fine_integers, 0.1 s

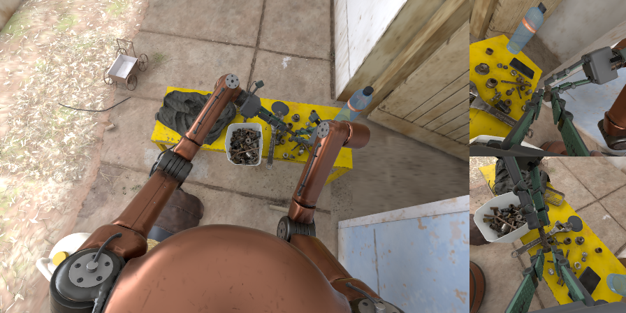R 687 -187 613, 37 37 -85, 91 -35 24, 20. L 712 -109 634, -23 -87 -43, -84 -4 54, 21. Camera 249 8 1422, 36 5 -93, 15 -99 0
68711,-18656,61288,-23754,-17376,-8215,1977,71154,-10923,63390,16904,-11429,4266,2129

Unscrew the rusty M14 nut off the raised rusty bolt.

68682,-18648,61328,-23770,-17352,-8215,28,71185,-10920,63324,17607,-10277,3516,1745
